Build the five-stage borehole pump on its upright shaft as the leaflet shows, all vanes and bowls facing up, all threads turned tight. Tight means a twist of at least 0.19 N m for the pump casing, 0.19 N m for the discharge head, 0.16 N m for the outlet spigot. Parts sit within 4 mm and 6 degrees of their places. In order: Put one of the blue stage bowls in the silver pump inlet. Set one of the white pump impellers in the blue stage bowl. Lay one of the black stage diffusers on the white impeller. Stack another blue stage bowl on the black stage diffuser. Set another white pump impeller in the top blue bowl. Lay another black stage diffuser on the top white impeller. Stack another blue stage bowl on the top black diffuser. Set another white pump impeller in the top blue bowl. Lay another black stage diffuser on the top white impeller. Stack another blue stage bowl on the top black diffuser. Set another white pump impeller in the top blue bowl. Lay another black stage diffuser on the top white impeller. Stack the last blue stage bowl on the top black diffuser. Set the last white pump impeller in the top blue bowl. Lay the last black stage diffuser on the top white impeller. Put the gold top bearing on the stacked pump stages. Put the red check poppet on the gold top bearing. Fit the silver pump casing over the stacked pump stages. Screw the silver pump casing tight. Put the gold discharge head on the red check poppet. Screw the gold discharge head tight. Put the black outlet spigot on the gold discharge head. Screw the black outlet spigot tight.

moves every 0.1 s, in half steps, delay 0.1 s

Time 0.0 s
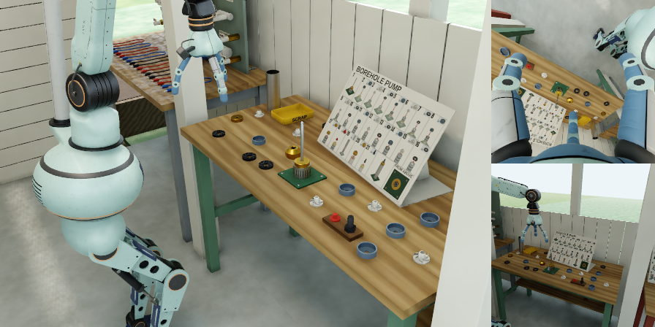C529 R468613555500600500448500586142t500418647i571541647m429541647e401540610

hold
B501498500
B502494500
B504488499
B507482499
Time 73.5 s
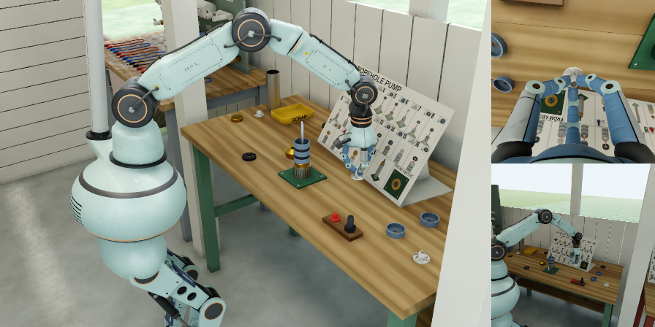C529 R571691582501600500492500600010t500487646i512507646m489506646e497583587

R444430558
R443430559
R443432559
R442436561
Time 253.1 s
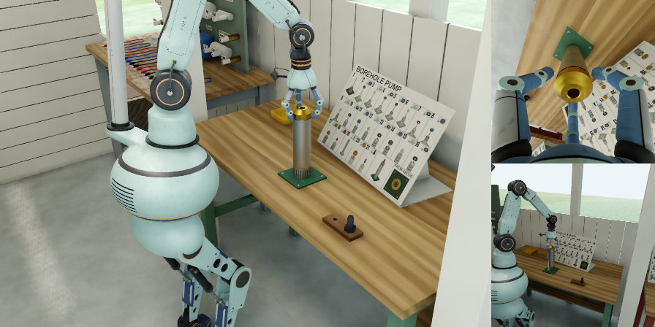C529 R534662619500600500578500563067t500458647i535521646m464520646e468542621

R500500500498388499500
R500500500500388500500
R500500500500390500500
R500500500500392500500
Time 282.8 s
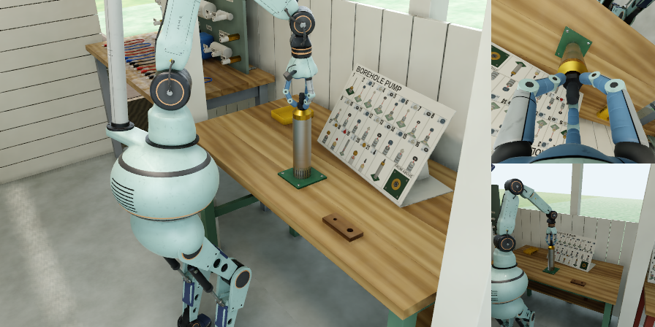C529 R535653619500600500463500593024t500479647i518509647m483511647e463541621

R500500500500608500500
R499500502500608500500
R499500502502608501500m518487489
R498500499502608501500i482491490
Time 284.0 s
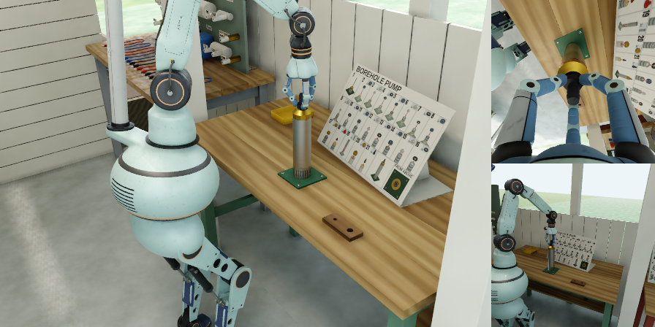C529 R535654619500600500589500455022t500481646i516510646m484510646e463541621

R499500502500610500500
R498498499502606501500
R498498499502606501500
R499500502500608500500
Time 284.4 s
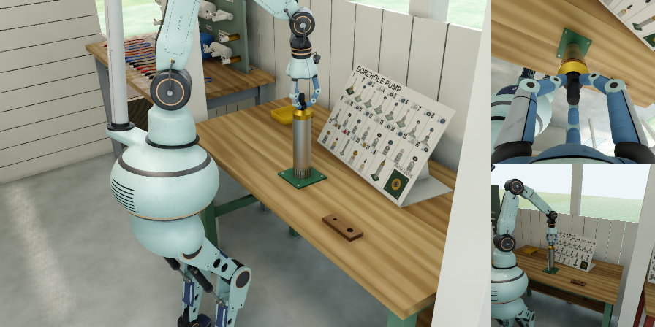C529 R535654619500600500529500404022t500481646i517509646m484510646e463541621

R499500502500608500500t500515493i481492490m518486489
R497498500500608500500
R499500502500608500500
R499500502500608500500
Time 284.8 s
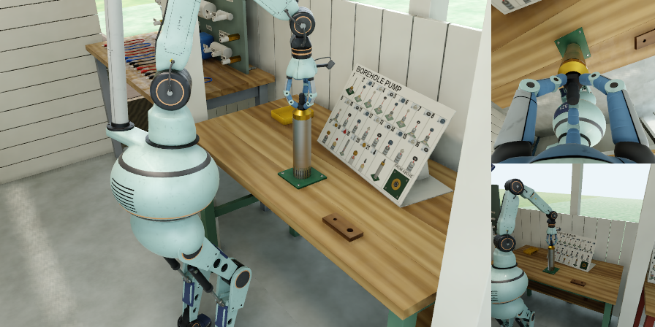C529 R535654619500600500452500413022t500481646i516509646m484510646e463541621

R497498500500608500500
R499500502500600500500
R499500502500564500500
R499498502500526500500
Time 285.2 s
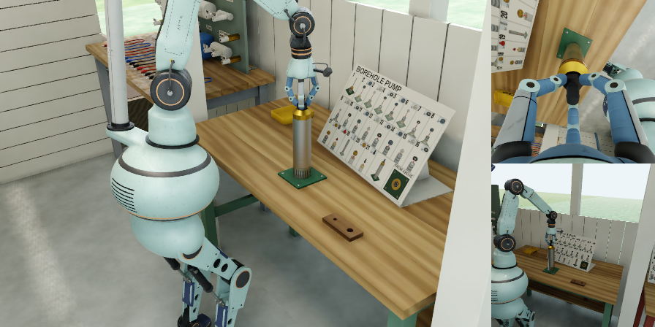C529 R535654619500600500404500472022t500481646i516510646m484510646e463541621

hold
hold
R499500502500496500500t500512495i486493493m514489492
R499500502500494500500t500504499i495498498m505496498
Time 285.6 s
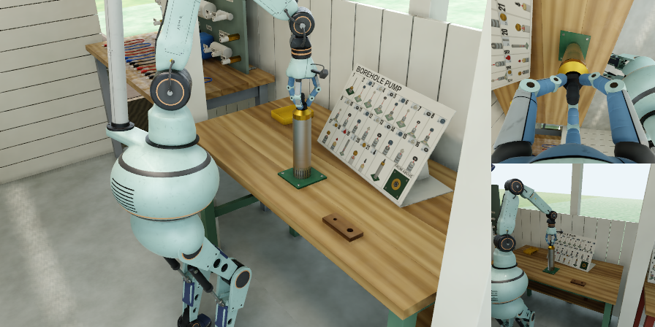C529 R535654619500600500401500483022t500481646i516510646m484510646e463541621

R499498502500494500500t500499500i501500500m499501500
R500500500500486500500t500497500i503502500m497502500
R500500500500450500500t500495500i504502500m496503500
R500500500500414500500t500493500i507504500m493504500
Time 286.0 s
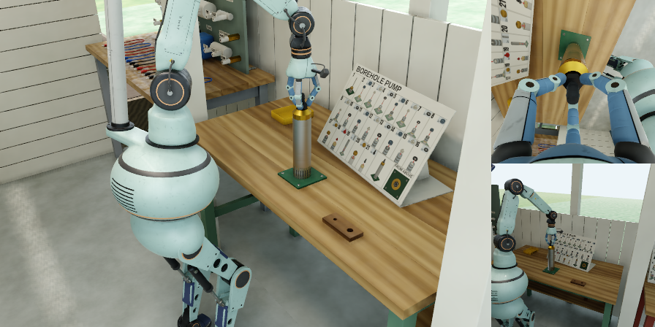C529 R535654619501600500403501477026t500479647i518511646m482511647e463541621

R500500500500396500500i505503501
R500500500500392500500m497502500
R500500500500390500500
R500500500500390500500
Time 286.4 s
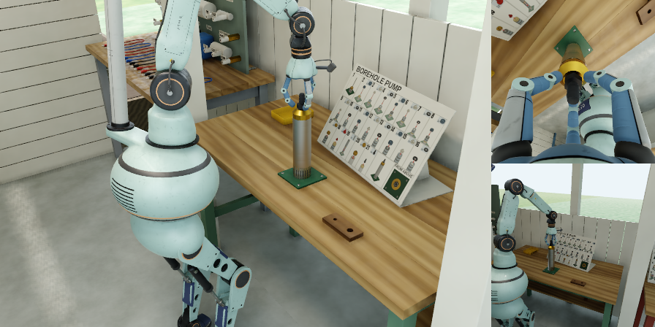C529 R535654619500600500449500414040t500472647i524514647m476514647e463541621

R500500500500392500500
R500500500500394500500
R500500500500390500500
R500500500500392500500
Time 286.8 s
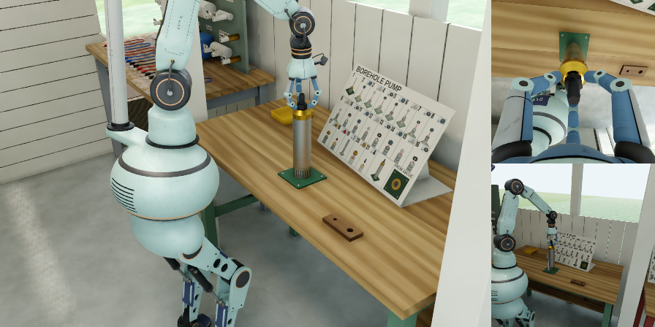C529 R534654619500600500517500402040t500472647i524514647m476514647e463541621

R500500500501394498500
R500500500501392498500
R500500500500392500500
R500500500500394500500
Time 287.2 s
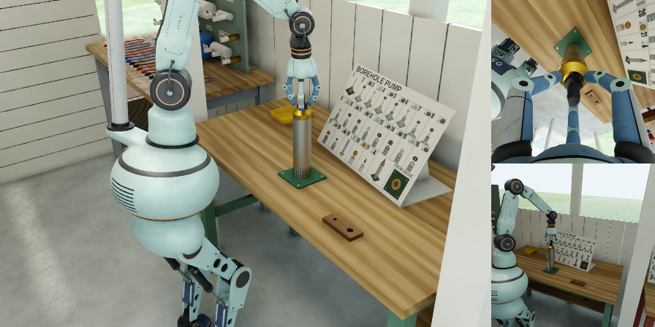C529 R535654619500600500584500445040t500472647i524514647m476514647e463541621

R500500500500394500500
R500500500498392499500
R500500500498390499500
R500500500500392500500
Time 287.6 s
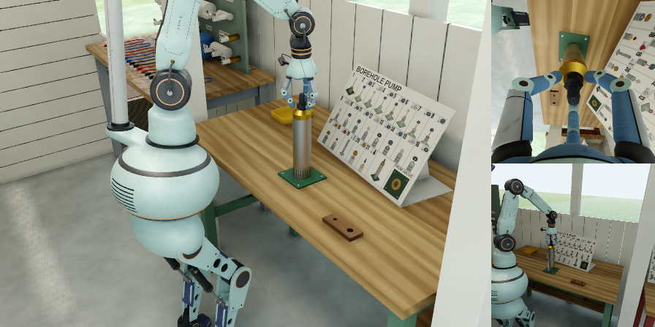C529 R534654619500600500597500522040t500472647i524514647m476514647e463541621

R500500500500392500500
R500500500500392500500
R500500500500392500500
R500500500500390500500
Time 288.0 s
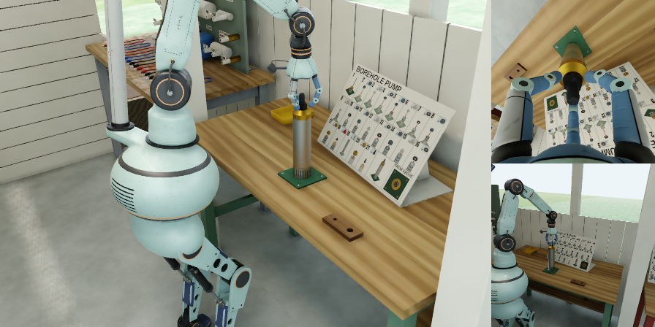C529 R534654619500600500552500586040t500472647i524514647m476514647e463541621

R500500500500392500500
R500500500498394499500
R500500500498390499500
R500500500500398500500
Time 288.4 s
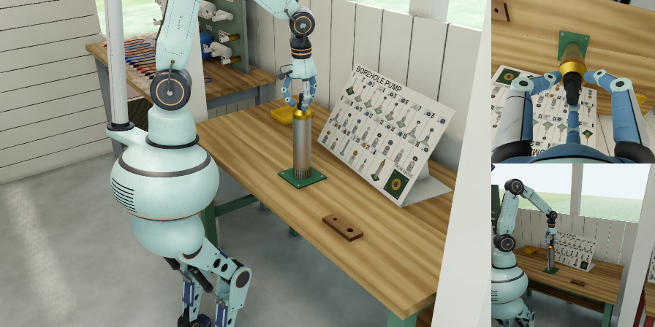C529 R534654619500600500473500596040t500472647i524514647m476514647e463541621

R500500500500438500500
R500500500500478500500
R500500500
hold
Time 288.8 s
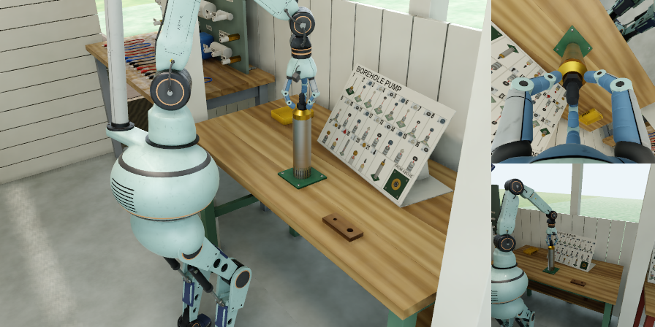C529 R534654619500600500431500572040t500472647i524514647m476514647e463541621

Rt500506500i495497500m504497500
R500500500500502500500
R500500500500504500500t500506500i495497500m505497500
R500500500500506500500t500506500i495497500m505497500
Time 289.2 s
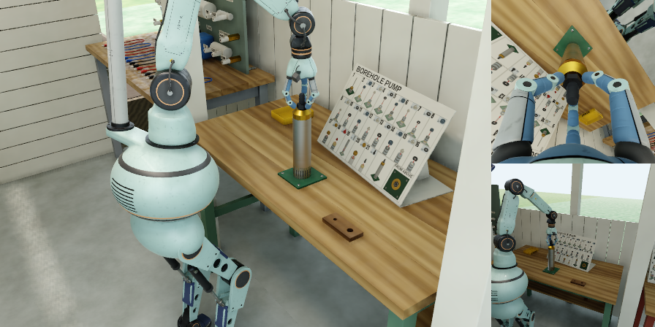C529 R534654619500600500432500573031t500477647i520512647m479512647e463541621

R500500500500506500500t500506500i495497500m505497500
R500500500500506500500t500501500i495497500m505497500
R500500500500512500500t500504498i496497498m504498498
R500500500500548500500t500510495i489493494m511493494
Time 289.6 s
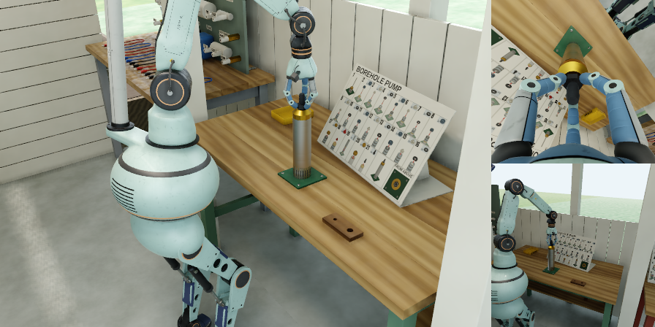C529 R535654619500600500435500576025t500479648i517510648m482510648e463541621

R500500500500586500500t500516492i482490489m517489489
R500500500500602500500t500517492i480489488m519488489
R500500500500608500500m518488489
R500498500500608500500
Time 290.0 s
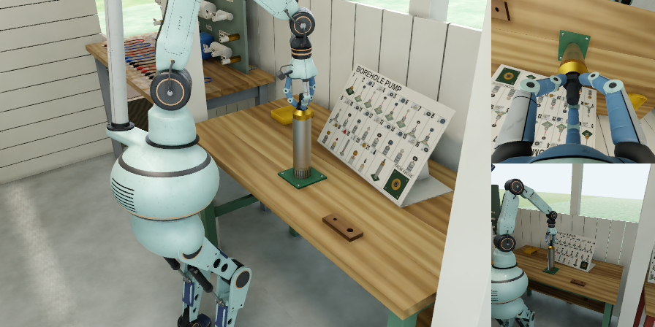C529 R535654619500600500503500600022t500481646i516509647m484510646e464541621

R500498500500608500500
R500498500500610500500
R500498500500608500500
R500498500502606501500
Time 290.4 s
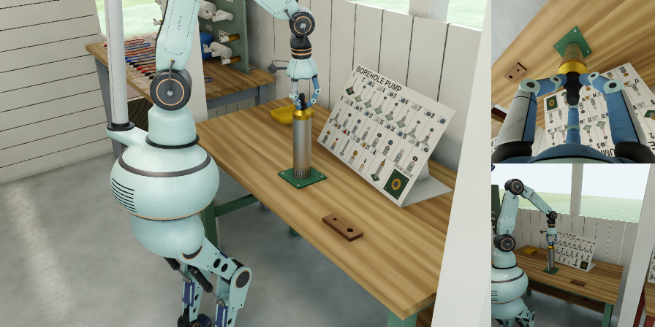C529 R535654619500600500567500574022t500481646i516509647m484510646e463541621

R500498500502608501500
R500498500500608500500
R498498499500606500500
R498498499500610500500
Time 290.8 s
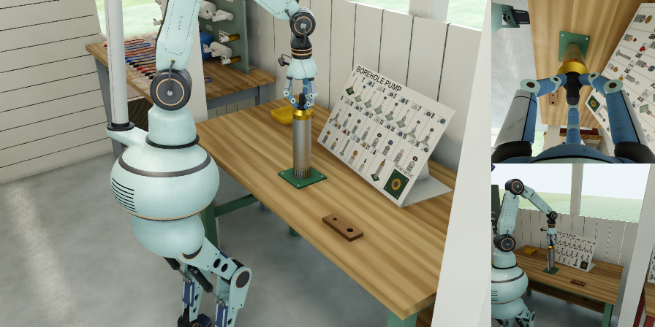C529 R535654619500600500600500494022t500481646i516509647m484510646e464541621

R500500500500610500500
R499498502500608500500
R497498500500608500500
R498500499500608500500
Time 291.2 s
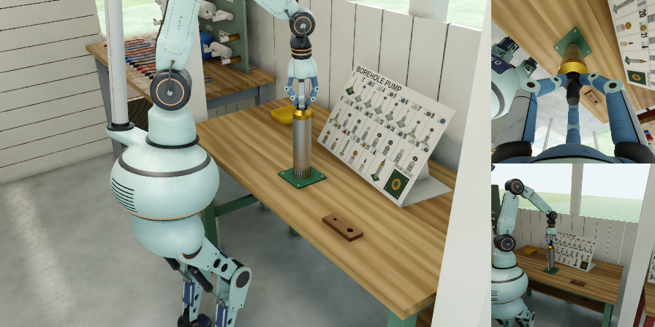C529 R535654619500600500572500431022t500481646i516509647m484510646e464541621

R500498500500608500500
R499498502500606500500i480490488m517487489
R499500502500608500500
R497498500500608500500
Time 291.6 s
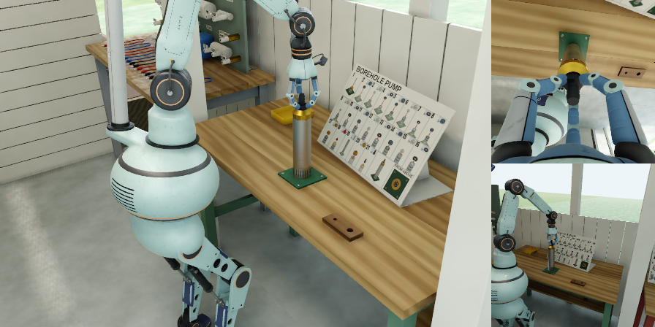C529 R535654619500600500500500400022t500481646i516510647m484510646e464541621

R497498500502608501500
R499500502502608501500
R499498502500606500500
R499498502500608500500
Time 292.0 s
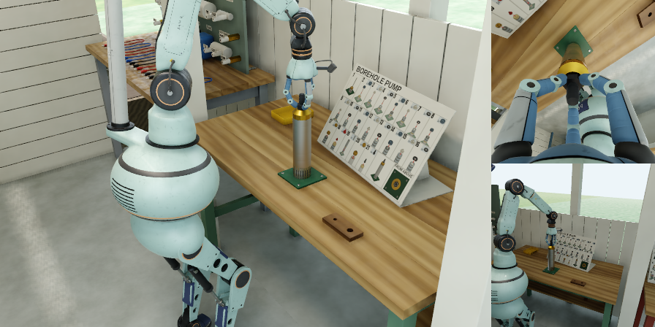C529 R535654619500600500428500431022t500481646i516510647m484510646e464541621

R499498502500600500500
R499498502500562500500
R499498502500522500500
hold
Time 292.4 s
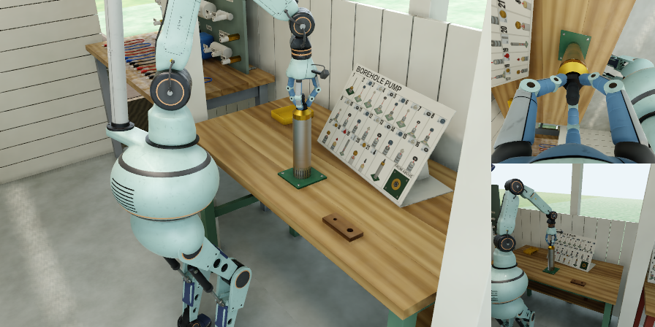C529 R535654619500600500402500482022t500481646i516509647m484510646e463541621

hold
R499498502500496500500t500512495i485492492m513490492
R499498502500494500500t500504499i495497498m505496498
R499498502500494500500t500499500i501500500m499501500
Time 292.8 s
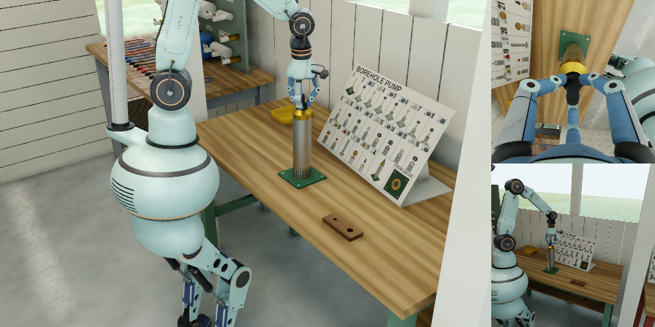C529 R535654619500600500402500481022t500481647i516510647m483510646e463541621

R500500500500488500500t500497500i503502500m497502500
R500500500500454500500t500495500i504502500m496503500
R500500500500418500500t500492499i507504499m493504499
R500500500500400500500t500494500m495503500
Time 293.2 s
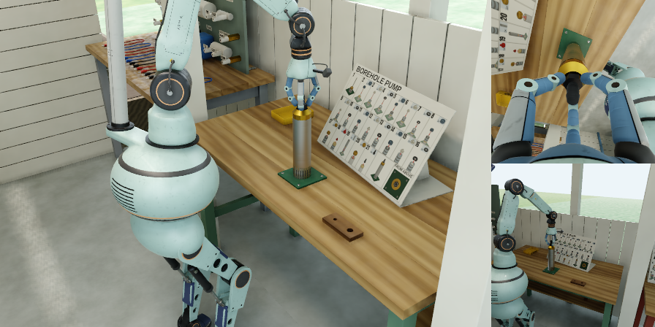C529 R535654619500600500409500458031t500476647i520512647m480512647e463541621

R500500500500398500500t500497500i504502500
R500500500500398500500
R500500500500396500500
R500500500500398500500
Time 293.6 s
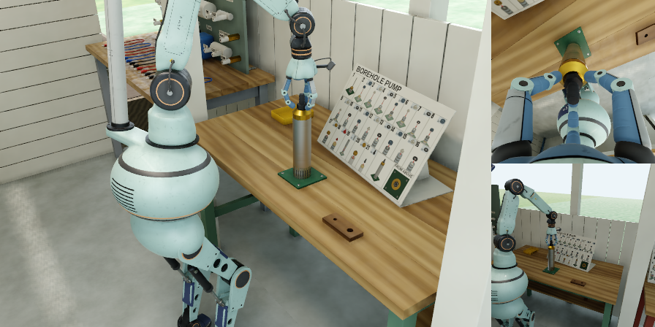C529 R535654619500600500463500407040t500472647i525514647m476514646e464541621

R500500500500398500500
R500500500500396500500
R500500500501398498500
R500500500501398498500
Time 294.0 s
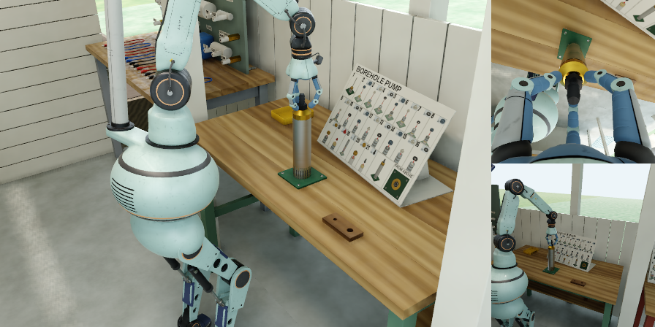C529 R535654619500600500538500407040t500472647i525514647m476514646e464541621

R500500500500396500500
R500500500498398499500
R500500500500398500500
R500500500500398500500
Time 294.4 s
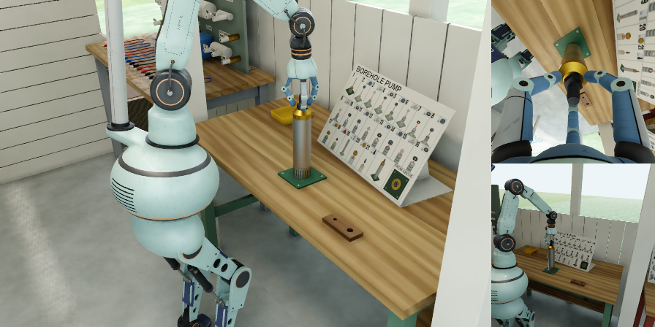C529 R535654619500600500592500460040t500472647i525514647m476514646e463541621

R500500500500400500500
R500500500500398500500
R500500500500398500500
R500500500500396500500
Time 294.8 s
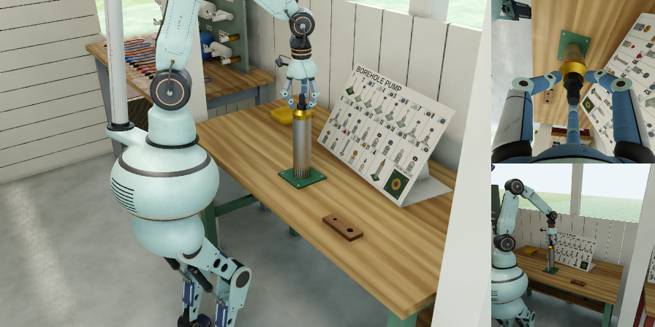C529 R535654619500600500594500534040t500472647i525514647m476514646e464541621

R500500500498398499500
R500500500498398499500
R500500500500404500500
R500500500500440500500
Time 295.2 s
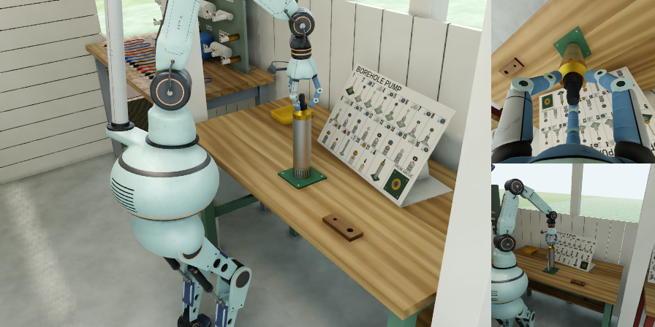C529 R535654619500600500544500590040t500472647i525514647m476514646e463541621

R500500500500480500500
hold
hold
R500500500500502500500t500506500i495497500m504497500
R500500500500504500500
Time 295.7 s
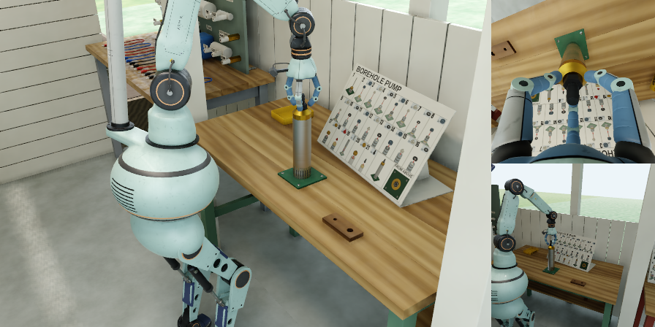C529 R534654619500600500528500596040t500472647i525514647m476514646e463541621

R500500500500506500500t500506500
R500500500500506500500t500506500i495497500m504498500
R500500500500506500500t500506500i495497500m504498500
R500500500500512500500t500503500i495497500m504498500
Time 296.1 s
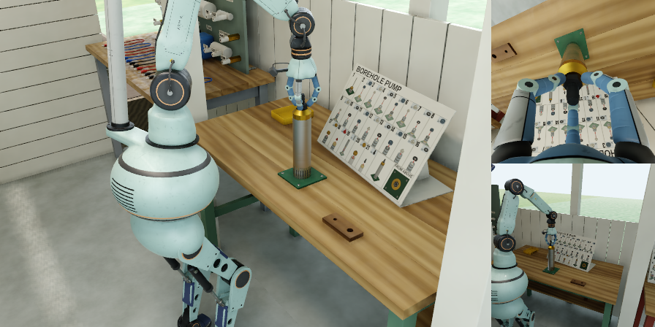C529 R534654619500600500531500595028t500479647i520511647m480511647e463541621

R502500501500544500500t500500499i498499500m501500500
R502500501500578500500t500509496i490495495m509494495
R500500500500594500500t500518491i480490488m518488489
R500500500500596500500t500523488i474486483m524485484
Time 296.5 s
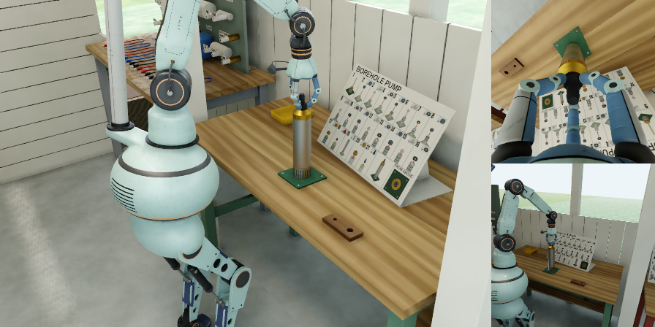C529 R535654619500600500560500580024t500480647i517509647m482511647e464541621

R500500500500598500500
R500500500500598500500t500521489
R500498500500600500500
R500498500502598501500m523485485
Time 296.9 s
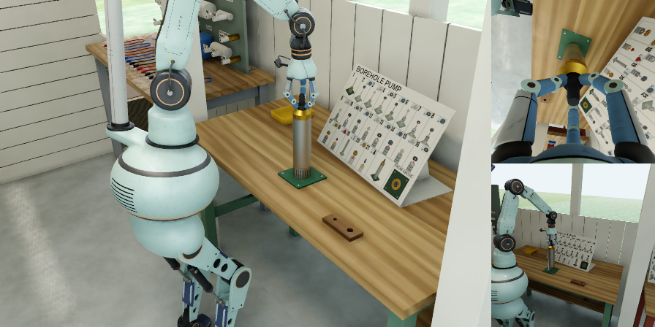C529 R534654619500600499598500520021t500482646i516509646m483510646e464541621

R501498498501596498500
R501498498500598500500
R500498500500600500500
R500500500500598500500
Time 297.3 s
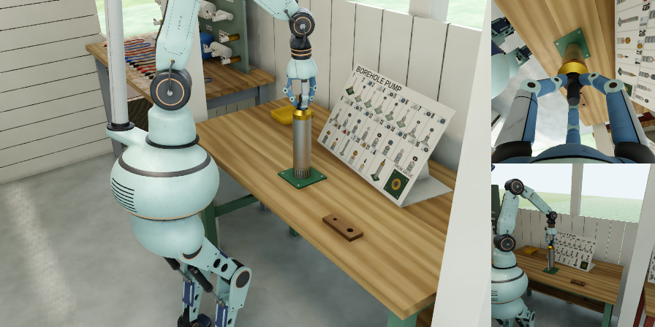C529 R535654619500600500586500449021t500482646i516509646m484510646e464541621

R500498500500596500500
R498498499500598500500
R501500498500598500500i474488484m521483486
R501498498500592500500
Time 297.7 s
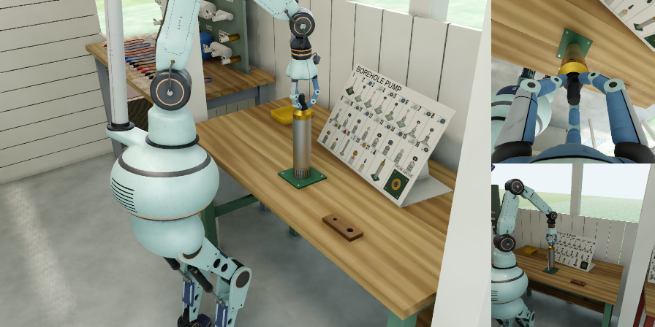C529 R534654619500600500530500405022t500482646i518507646m486512645e464541621

R503498500500556500500i471492483m517480486
R503498500500522500500i469493483m515479487
Ri467495483m512476488
hold
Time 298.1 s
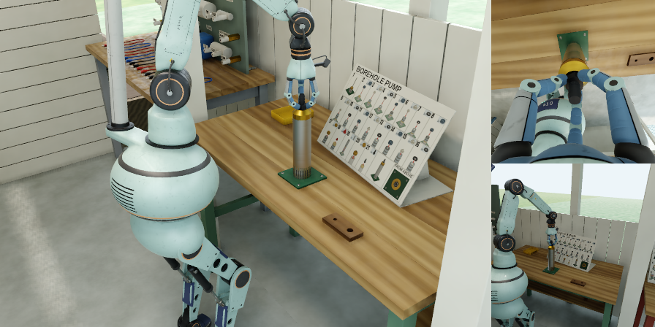C529 R534654620500600500488500401022t500482646i521504646m489514645e464541621

Rt500516492i474493487m512483490
Rt500505498i491499497m504494497
R504494498t500499500i501500500m499501500
R504484498t500497500i502502500m497501500
R504472498t500496500i504503500m496502500
R501452498500502500500t500484499i512511500m483506500
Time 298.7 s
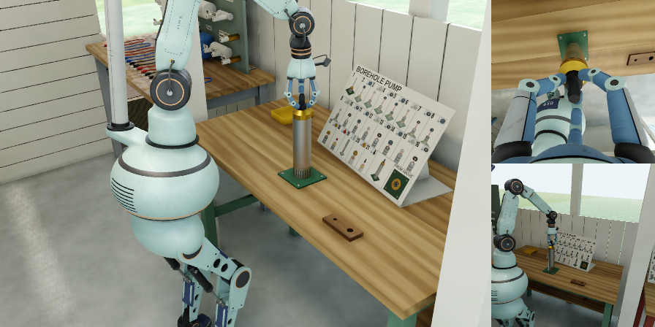C529 R534653620500600500487500401027t500478647i523505647m487516646e463541621

R497436498t500478500i515514500m477507501
R489418488t500483500i512513500m480505501
R479410475i506508500
R459432449m495500500
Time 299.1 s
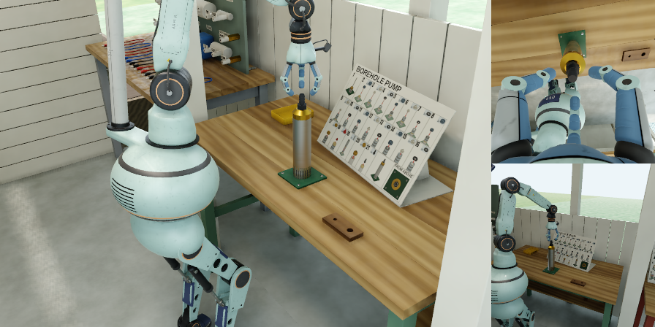C529 R534639618500600500486500401063t500459647i536517647m468521646e455539620

R443458430
R445476431
R455486444
R470492464
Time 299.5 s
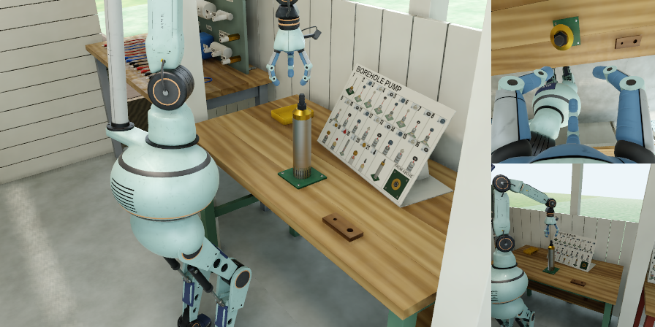C529 R523628606501600501486501401069t500457647i537521647m463521646e442537620

R482496478
R492500488
R498500496
hold
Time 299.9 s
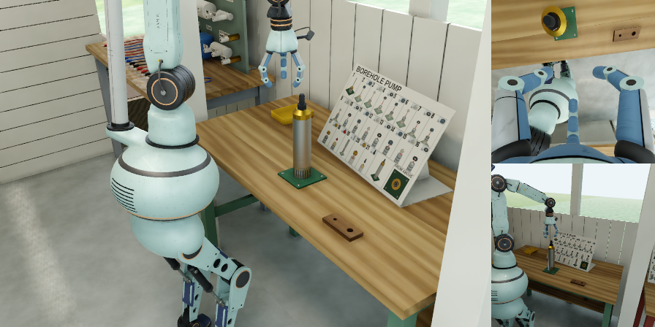C529 R519627600500600500486500401069t500457647i537521647m463521646e439537622

hold
hold
hold
hold
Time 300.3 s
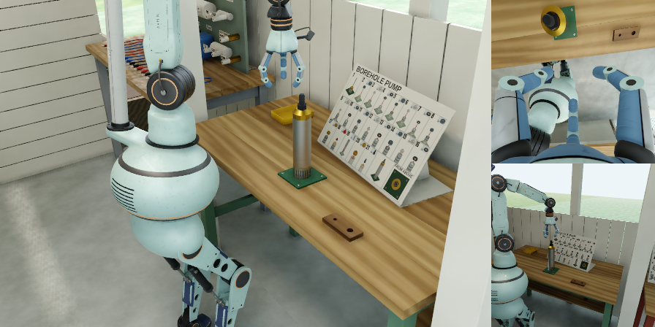C529 R519627600500600500486500401069t500457647i537521647m463521646e439537621

hold
hold
hold
hold
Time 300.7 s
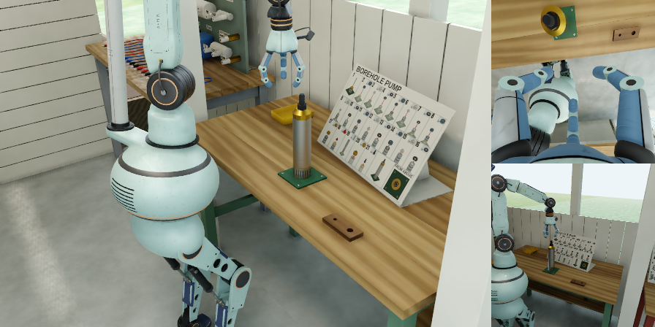C529 R519627600500600500486500401069t500457647i537521647m463521646e439537621

hold
hold
hold
hold
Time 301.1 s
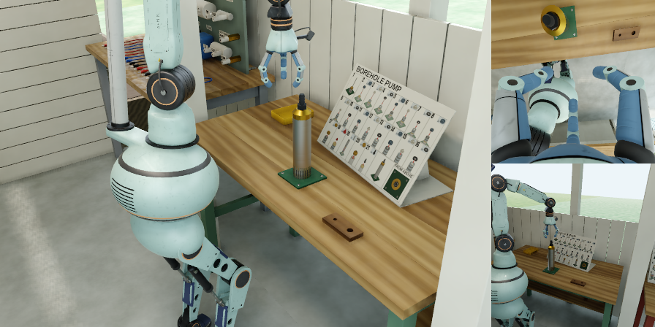C529 R519627600500600500486500401069t500457647i537521647m463521646e439537621

done
